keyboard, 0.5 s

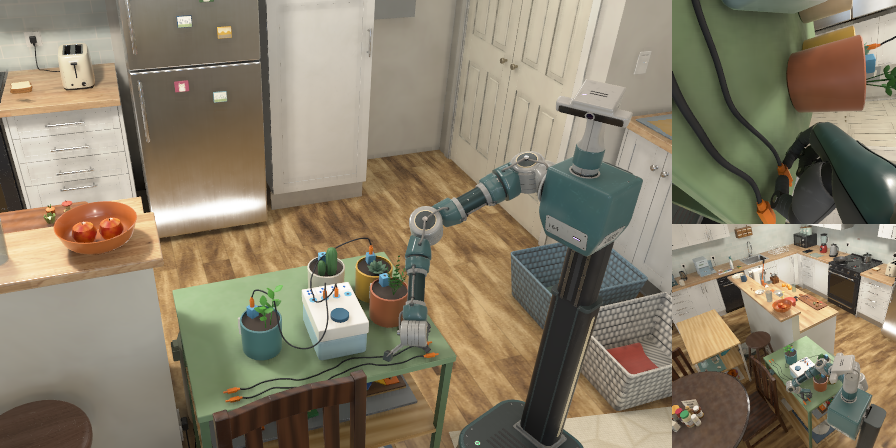R 300 1367 1470, 56 80 20, -35 1 94, 1, tips 18 34 106, 19 57 107, 7 44 65, -10 40 59, -21 40 53. Base. Camera 1374, 1 54 84, 100 -2 0

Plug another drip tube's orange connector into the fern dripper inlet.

> a21 r72 s11 k4 q11 j7 x1 thumb -2 -11 10 index -2 10 10 middle 0 1 -5 ring -1 1 -3 little 0 1 -2
